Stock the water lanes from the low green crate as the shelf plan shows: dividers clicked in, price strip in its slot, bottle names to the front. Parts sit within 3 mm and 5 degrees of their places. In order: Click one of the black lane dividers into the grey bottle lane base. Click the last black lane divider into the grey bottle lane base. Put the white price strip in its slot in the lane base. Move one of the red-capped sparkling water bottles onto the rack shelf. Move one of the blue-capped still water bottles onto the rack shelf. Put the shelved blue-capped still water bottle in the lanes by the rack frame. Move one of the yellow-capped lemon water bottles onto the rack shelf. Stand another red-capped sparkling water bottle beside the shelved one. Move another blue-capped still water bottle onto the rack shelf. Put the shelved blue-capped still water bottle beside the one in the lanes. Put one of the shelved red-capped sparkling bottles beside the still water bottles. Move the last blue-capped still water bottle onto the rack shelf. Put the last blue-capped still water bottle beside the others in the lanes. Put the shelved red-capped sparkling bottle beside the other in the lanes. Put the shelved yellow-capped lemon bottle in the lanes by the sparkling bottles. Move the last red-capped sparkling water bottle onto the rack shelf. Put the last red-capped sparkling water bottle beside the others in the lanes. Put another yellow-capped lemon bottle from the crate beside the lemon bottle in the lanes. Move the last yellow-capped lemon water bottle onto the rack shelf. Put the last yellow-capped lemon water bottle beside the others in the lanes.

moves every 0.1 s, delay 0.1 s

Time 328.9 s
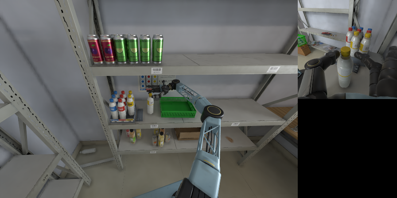C534 R506624453411517457457499590043t500465676i530620661m500532678r470624658e604620373 E485534

R498498495501507499500i500504496
R497496491501515497500
R499495490501519496500e546486464
R500498493501520496500
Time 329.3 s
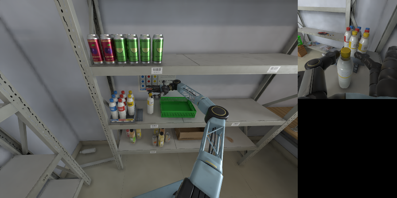C534 R505623451408519466465499594043t500465676i530621661m500532678r470625657e612617367 E485534

R500499497501520497500
R501498496501520497500i500505496
R502499496501521497500
R501499496500521496500
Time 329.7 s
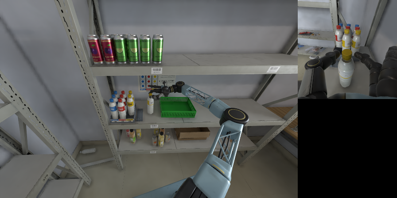C534 R505623450403523489488499599043t500465676i530621660m500532678r470625657e627611354 E485534

R501499496500520497500i500501499
R500498496500520497500
R500499497500520497500
R499499496500520497500
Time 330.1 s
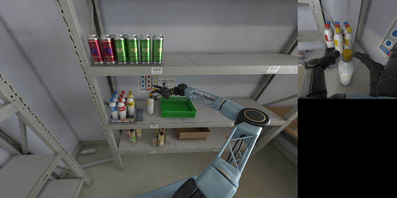C534 R505623449406528519520499598043t500465676i530625656m500532678r470625657e635599340 E485534

R499500496499521498500
R499499497499521498500
R499498497499520498500
R498499497500520498500
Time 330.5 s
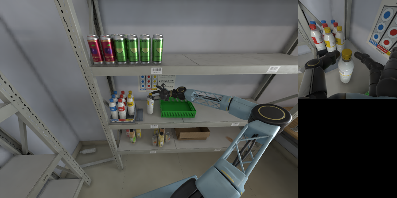C534 R504623449416531545547499588043t500465676i530625657m500532678r470625657e636583330 E485534

R498499497500520499500
R498499497500520499500
R498499498499520499500
R497500498499520499500
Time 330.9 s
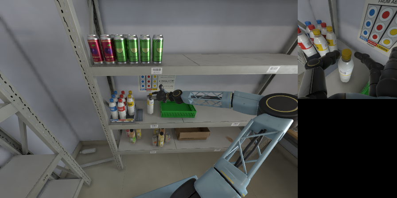C534 R504623448430532563567499575043t500465676i530625657m500532678r470625657e628565324 E485534

R497500498500521499500
R497500498501521499500e450453498
R497499498501521500500
R496499498501520500500
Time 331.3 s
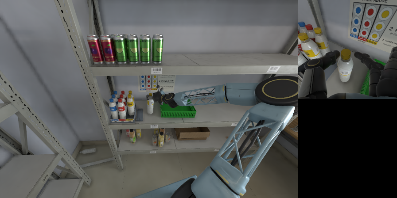C534 R504623448453533582587499550043t500465676i530625657m500532678r470625657e612546322 E485534

R496500499501520500500
R496500499501521499500
R495500499501521499500
R495500499502521500500
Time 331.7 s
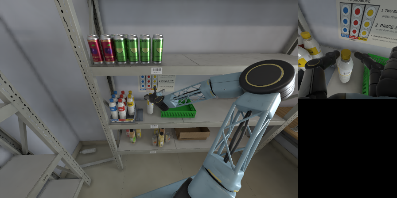C534 R503623447477531592597499524043t500465676i530625657m500532678r470625657e593534325 E485534

R496500500502521500500
R496501500502521499500
R495500500502520499500
R495501500502520499500
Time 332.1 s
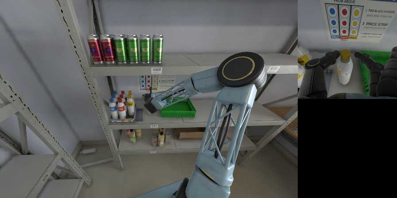C534 R503623447504528596600499496043t500465676i530625657m500532678r470625657e576531332 E485534

R495501501502521499500
R494501501502521499500t500502500m500499501
R494501501503521498500i500499501m500497500r500499501e468519533
R496501501503519498500t500507499i500496504m500490498r500496503
